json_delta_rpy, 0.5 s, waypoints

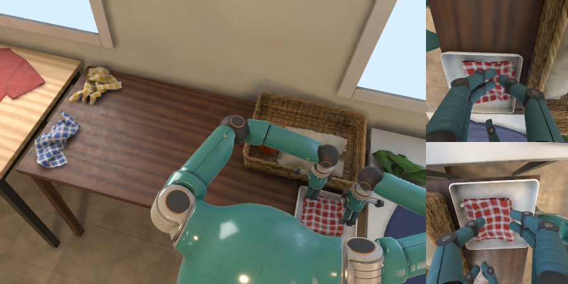R 333 -273 872, -1 0 -100, -100 -1 1, 42, tips 0 -30 145, 12 30 146, -12 29 146. L 378 -143 875, 0 0 -100, 100 -1 0, 2, tips 0 10 145, 12 -9 147, -12 -9 146. Base. Camera -325 37 2050, 56 15 -81, 28 -96 2

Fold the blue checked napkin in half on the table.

{"right": {"position": {"x": 5.3, "y": 1.0, "z": 12.2}, "rotation": {"roll": 0.0, "pitch": 0.1, "yaw": 0.0}, "thumb": {"thumb_x": 0.0, "thumb_y": -0.1, "thumb_z": 0.0}, "index": {"index_x": 0.0, "index_y": -0.2, "index_z": 0.0}, "middle": {"middle_x": 0.0, "middle_y": 0.2, "middle_z": 0.0}}, "left": {"position": {"x": -5.9, "y": 14.1, "z": 11.8}, "rotation": {"roll": 0.2, "pitch": 0.3, "yaw": 0.0}, "thumb": {"thumb_x": 0.0, "thumb_y": 0.3, "thumb_z": 0.1}, "index": {"index_x": 0.0, "index_y": 0.3, "index_z": -0.1}, "middle": {"middle_x": 0.0, "middle_y": -0.1, "middle_z": -0.1}}}
